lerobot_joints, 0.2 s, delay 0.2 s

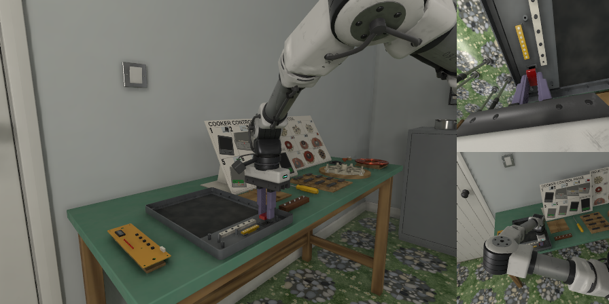R joints -49 109 113 117 82 61 -126, 671 -24 37, 0 0 -100, 90 -44 0, 17. Torso joints 606. Base. Camera 529 595 299, 36 -92 -16, -93 -37 -2
{"j1.pos": -49.2, "j2.pos": 109.0, "j3.pos": 113.4, "j4.pos": 117.1, "j5.pos": 82.2, "j6.pos": 60.9, "j7.pos": -125.6, "grip.pos": 16, "t1.pos": 605.9, "forward.pos": 0.0, "left.pos": 0.0, "turn_left.pos": 0.0}

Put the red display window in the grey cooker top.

{"j1.pos": -48.4, "j2.pos": 108.6, "j3.pos": 114.3, "j4.pos": 116.7, "j5.pos": 83.2, "j6.pos": 60.6, "j7.pos": -126.2, "grip.pos": 13, "t1.pos": 605.9, "forward.pos": -0.1, "left.pos": 0.2, "turn_left.pos": 0.0}
